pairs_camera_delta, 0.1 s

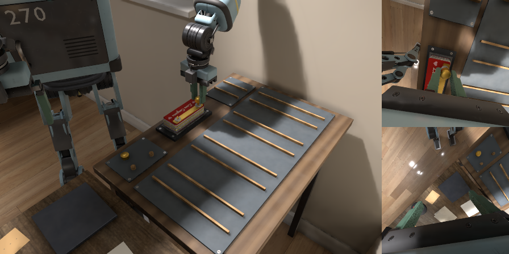R -352 -7 596, 2 77 64, 95 -22 24, 110. L 25 -97 969, 2 76 64, 75 41 -52, 24. Base. Camera 627, -2 -77 -64

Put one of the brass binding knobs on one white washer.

R: position x=+0 y=+0 z=+0 | L: position x=+0 y=+1 z=+1 grip=-8 | base forward=+0 left=+0 turn_left=+0.0
